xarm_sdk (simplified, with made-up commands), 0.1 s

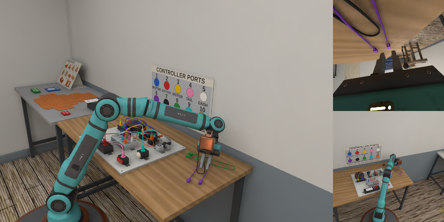R 486 -628 59, -69 -23 -68, 31 -95 0, 19. Base. Camera -463 -1189 725, 72 61 -33, 66 -75 3
arm.set_servo_cartesian([486.0, -627.7, 58.9, -179.8, 46.9, 18.2])
arm.set_gripper_position(145)
base.move(0.0, 0.0, 0.0)

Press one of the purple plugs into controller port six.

arm.set_servo_cartesian([480.2, -630.2, 50.0, -179.9, 47.0, 18.0])
base.move(0.0, -0.1, 0.0)
